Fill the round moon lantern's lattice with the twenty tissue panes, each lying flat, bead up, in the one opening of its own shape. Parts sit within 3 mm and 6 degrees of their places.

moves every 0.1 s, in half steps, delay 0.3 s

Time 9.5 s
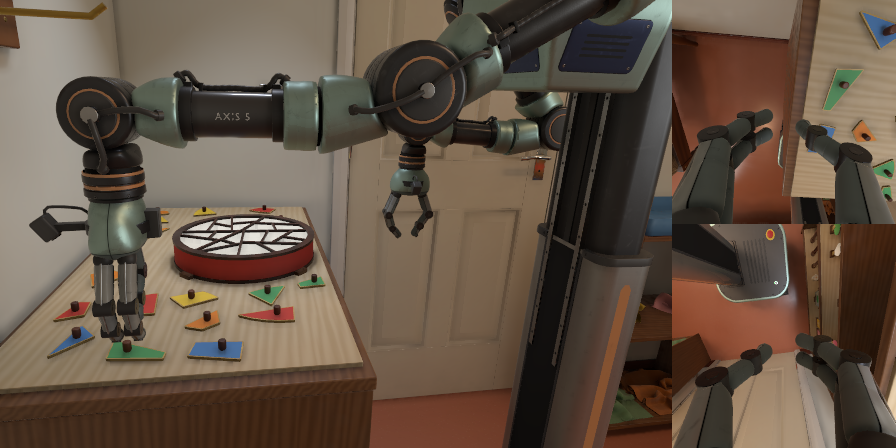C516 R547575502500600500400500496026t500478646i512521646m488521646e626514506 L439564375500600500485500599024t500522646i512480646m488480646e518497382

B504501424
B504501419
B504501416
B505501415
B505501419
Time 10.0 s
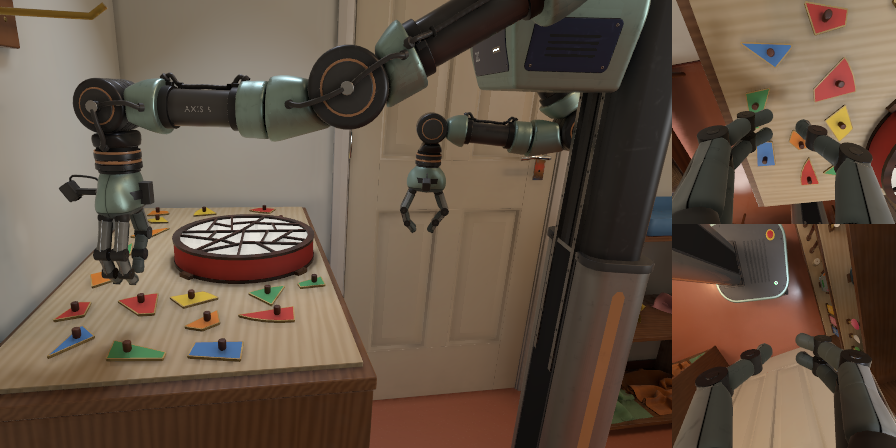C516 R562575514500600500403500525026t500478646i512521646m488521646e638514497 L423564422501600500513500599025t500522646i512480646m488480646e502497403

B504501423
B503501428
B503501432
B503501441
B503501453
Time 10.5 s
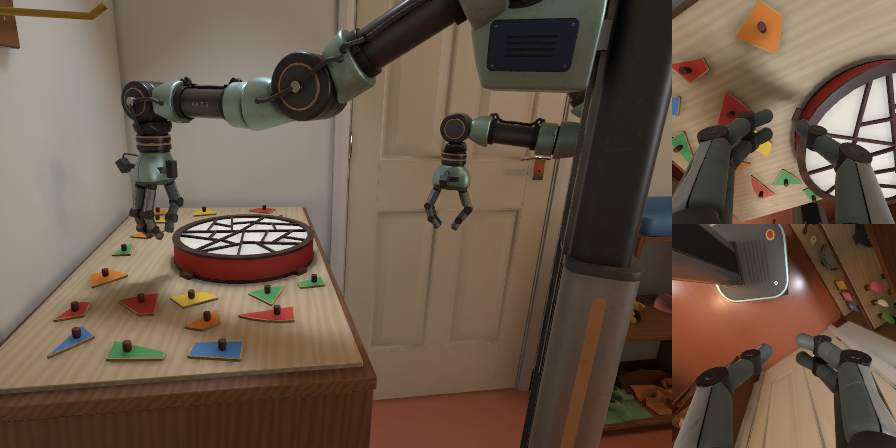C516 R579575521500600500414500551026t500478646i512521646m488521646e648514483 L420564470501600500540500592025t500522646i512480646m488480646e491497432

B502500463
B501500475
B501500486
hold
hold
